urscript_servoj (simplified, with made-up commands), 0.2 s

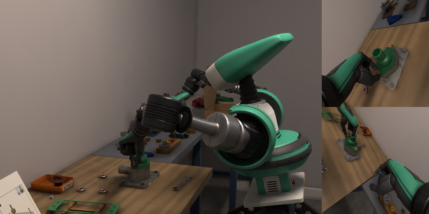R joints 142 90 -103 132 -80 73 -165, 421 -246 186, -1 2 -100, 86 51 0, 14, tips 15 26 124, 16 67 125, 7 43 74, -10 40 66, -21 39 60. L joints 134 48 -117 123 79 -48 45, 486 59 89, 1 1 -100, -80 60 0, 4, tips 15 -34 124, 16 -61 125, 7 -44 65, -10 -41 58, -22 -40 53. Torso joints 164. Base. Camera -102 1554 575, 31 -94 -17, -95 -31 1
right: servoj([2.4716, 1.5683, -1.7906, 2.3024, -1.3987, 1.2656, -2.8839])
right: rq_move(218)
right: set_thumb([0.015, 0.026, 0.124])
right: set_index([0.016, 0.067, 0.125])
right: set_middle([0.007, 0.043, 0.074])
right: set_ring([-0.010, 0.040, 0.066])
right: set_little([-0.021, 0.039, 0.060])
left: servoj([2.3374, 0.8409, -2.0344, 2.1525, 1.3847, -0.8328, 0.7785])
left: rq_move(245)
left: set_thumb([0.015, -0.034, 0.124])
left: set_index([0.016, -0.061, 0.125])
left: set_middle([0.007, -0.044, 0.065])
left: set_ring([-0.010, -0.041, 0.058])
left: set_little([-0.022, -0.040, 0.053])
set_torso([0.164])
set_base([0.000, 0.000, 0.0000])

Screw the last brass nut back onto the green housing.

right: servoj([2.4669, 1.5698, -1.7951, 2.3017, -1.4024, 1.2606, -2.8869])
right: set_thumb([0.014, 0.026, 0.124])
right: set_index([0.015, 0.067, 0.125])
right: set_little([-0.021, 0.040, 0.060])
left: servoj([2.3569, 0.7262, -2.0305, 2.1957, 1.1987, -1.0757, 1.3841])
left: rq_move(246)
left: set_index([0.016, -0.060, 0.125])
set_torso([0.165])
set_base([0.000, 0.000, 0.0001])
